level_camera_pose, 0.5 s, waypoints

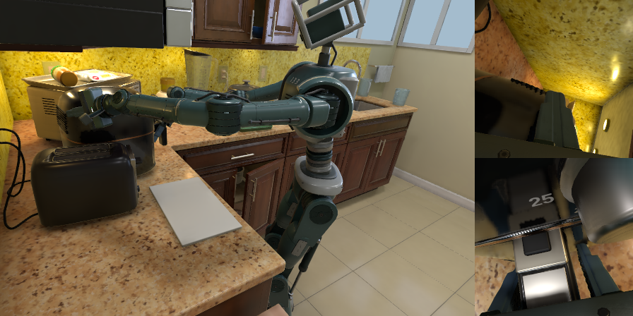R -328 448 1116, -43 82 -37, -65 0 76, 52. L -483 280 843, -91 30 29, -27 -95 13, 0. Base. Camera 549, 3 42 91, 100 -8 0
R418612529457582463435500576052 L379570461409530529473405513000 B500500500

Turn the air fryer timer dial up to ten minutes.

R420608531454579459435502576052 L382567455409530529473405513000
